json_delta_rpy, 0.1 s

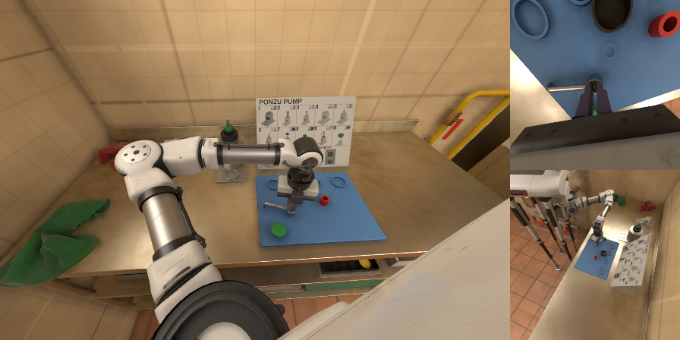R 487 -277 937, 0 0 -100, -56 -83 0, 9. Base. Head -24 44. Camera 245 -34 1419, 65 -29 -70, -41 -91 0

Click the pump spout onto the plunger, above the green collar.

{"arm": {"position": {"x": 8.6, "y": 2.7, "z": 13.4}, "grip": 0.00}}
